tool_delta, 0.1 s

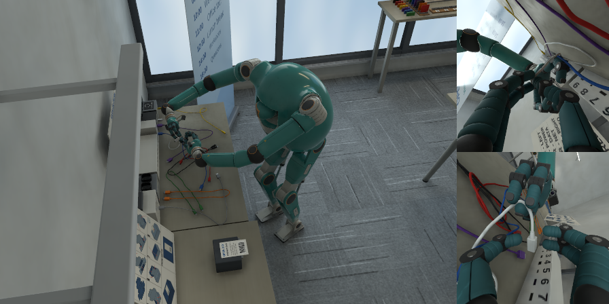R -340 1471 1667, 34 20 -92, -30 -90 -31, 29, tips 0 -24 130, 12 22 131, -12 22 131. L -292 1459 1682, -38 9 92, -73 58 -35, 0, tips 0 8 146, 12 -5 148, -12 -4 147. Base. Camera 2312, -3 69 73, 100 5 0

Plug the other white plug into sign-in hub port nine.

R500500500500500500500t500500500i500501500m500500500 L500500500t500490496i500508496m500508497 B500500500
